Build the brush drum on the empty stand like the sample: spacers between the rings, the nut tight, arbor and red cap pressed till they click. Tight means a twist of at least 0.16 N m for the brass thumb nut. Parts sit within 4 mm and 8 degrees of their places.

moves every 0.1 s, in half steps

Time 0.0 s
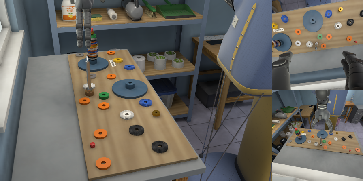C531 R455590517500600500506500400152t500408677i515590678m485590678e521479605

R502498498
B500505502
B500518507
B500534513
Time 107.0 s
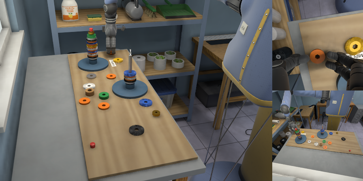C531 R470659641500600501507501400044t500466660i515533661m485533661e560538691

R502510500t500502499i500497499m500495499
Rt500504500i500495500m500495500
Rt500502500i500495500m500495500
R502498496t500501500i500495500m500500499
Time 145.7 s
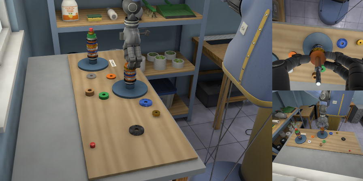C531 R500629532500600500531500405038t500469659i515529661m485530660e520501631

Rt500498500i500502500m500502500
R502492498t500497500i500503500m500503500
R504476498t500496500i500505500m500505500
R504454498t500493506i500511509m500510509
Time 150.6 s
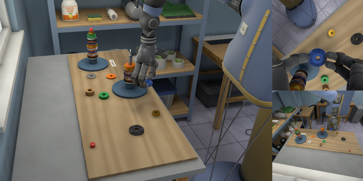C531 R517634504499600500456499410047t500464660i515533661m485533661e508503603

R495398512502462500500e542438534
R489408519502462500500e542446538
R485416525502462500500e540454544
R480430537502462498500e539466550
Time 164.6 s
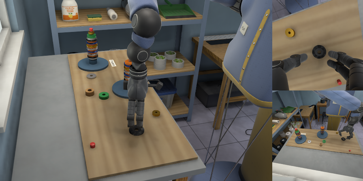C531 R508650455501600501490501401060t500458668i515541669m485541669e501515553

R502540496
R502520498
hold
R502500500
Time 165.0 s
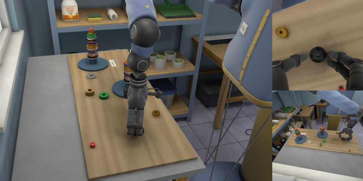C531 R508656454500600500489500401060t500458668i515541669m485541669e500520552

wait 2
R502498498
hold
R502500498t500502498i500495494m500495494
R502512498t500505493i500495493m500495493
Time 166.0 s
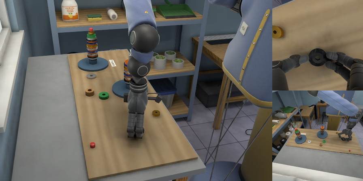C531 R508660454500600500489500401047t500463660i515533660m485533660e499523551

Rt500499503i500499500m500499500
Rt500502503i500498499m500498499
R500500500t500503503i500497499m500497499
Rt500502501i500498499m500498499
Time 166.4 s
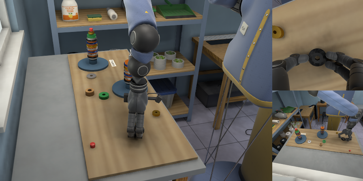C531 R508660454500600500489500401047t500463662i515532660m485533660e499523551

hold
R502500498t500503500
R502494498i500497499m500497499
R502484500t500504500
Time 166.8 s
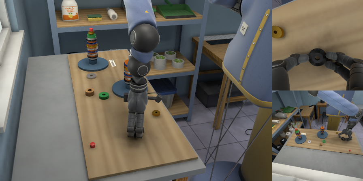C531 R508660454500600500489500401046t500463662i515532660m485532660e499523551

R502466504t500506497i500495499m500495499e507476510
R501448512500498500500t500505496
R500430532500494500500t500506496i500495499m500495499
R499418554500490500500t500507496
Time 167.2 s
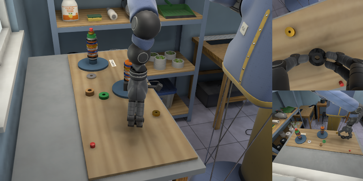C531 R508648459500600500492500400046t500464661i515532661m485532661e501515556

R498410568500488500500i500494498m500494498e520434577
R496408570502486500500t500508496m500493498e524432579
R496408570502486500500e528436581
R498410568502486500500t500509496i500493497e530442580
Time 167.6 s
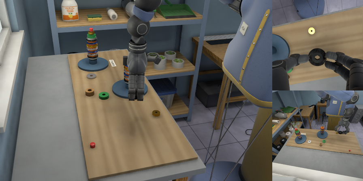C531 R506630474499600499502499400046t500464661i515532661m485532661e505501573

R496410570502488500500e534442582
R496414572502488498500t500510496i500492497m500492497e537448584
R496420580502486498500e539454590
R495430588502486500500e541460592
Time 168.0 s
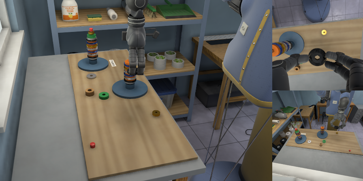C531 R505613490499600499511499401046t500464661i515532661m485532661e513490591

R493442597502486500500e541470596
R493452601502486498500e541480598
R494466604502486500500e541490600
R494478606502486500500e541498598
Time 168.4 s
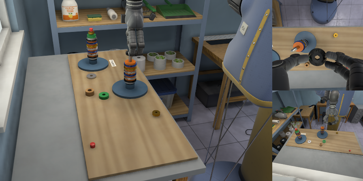C531 R502604512499600499521499402046t500464661i515532661m485532661e522485613

R494490606502488500500e539506594
R493496597502488500500e534512582
R496506572502492500500e523514561
R498512546502494500500
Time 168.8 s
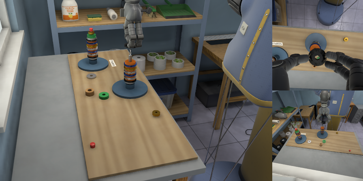C531 R501604530500600499528499404046t500464661i515532661m485532661e529486631

R499512520
hold
R502500498
hold
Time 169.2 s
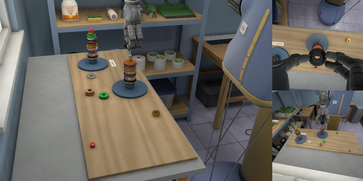C531 R500606532500600500529500404046t500464661i515532661m485532661e530487633

hold
hold
R502516496
R502536494
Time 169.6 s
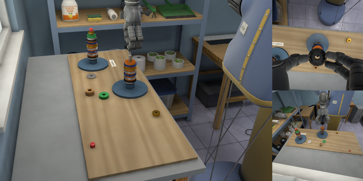C531 R500608532500600500529500404046t500464661i515532661m485532661e529488633

R502544496
R502536496
R504530498e488518499
R504526498e492514500
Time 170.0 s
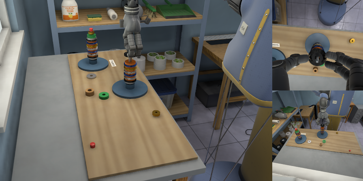C531 R500616532500600500529500404046t500464661i515532661m485532661e525492632

R502532498
R502536498
R502528498
hold
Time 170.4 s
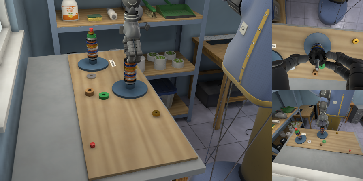C531 R500623532500600500529500404046t500464661i515532661m485532661e523496631

R504500498
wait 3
R502496498t500506498i500496499m500496499
Rt500499500i500499500m500499500
R502494498t500499501i500502500m500502500
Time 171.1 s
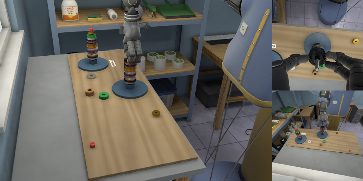C531 R500623532500600500529500404046t500463661i515532661m485532661e523496631

R504490498t500498503i500503500m500503500
R504474500t500499501i500505502m500505502
R502452500i500503502m500503502e518476507
R498422500500498500500t500501498e530460508
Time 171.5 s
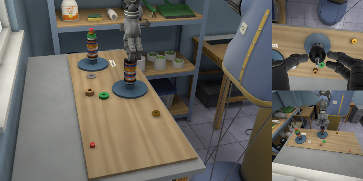C531 R500618532500600500529500404051t500462662i515536662m485536662e525494632

R492404506502496500500e537456512
R461424524502484500500e533472520
R426458544500472500500e521492523
R405492557500466498500e507508522
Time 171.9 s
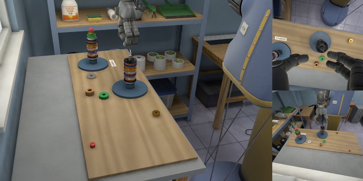C531 R492603537500600500540500408051t500463661i515536663m485536663e531487635

R401508559502464500500
R407526557502460502500
R415538551502458502500
R424558546500458502500e480532501
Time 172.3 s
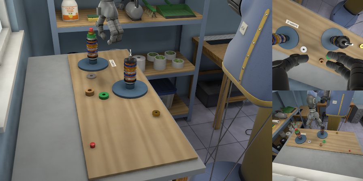C531 R472608549501600500563499423051t500463661i515536663m485536663e530491637

R430574542500460504500e474538497
R440588537502460504500e468550498
R450598531502462504500e458578508
R457604526500462502500e458584508
